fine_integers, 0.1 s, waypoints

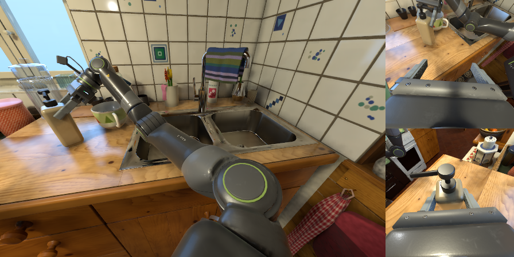R 709 -147 126, 14 82 -56, 99 -17 1, 62. L 552 106 189, 7 -82 -57, -100 -9 0, 110. Camera 108 -74 314, 47 -70 -53, -83 -56 0
70852,-14655,12605,-17831,-15143,-9604,6192,55233,10561,18930,17243,-15829,9016,11000

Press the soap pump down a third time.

70831,-14769,12530,-17830,-15147,-9597,5191,55331,10289,19056,17181,-15805,8952,11000
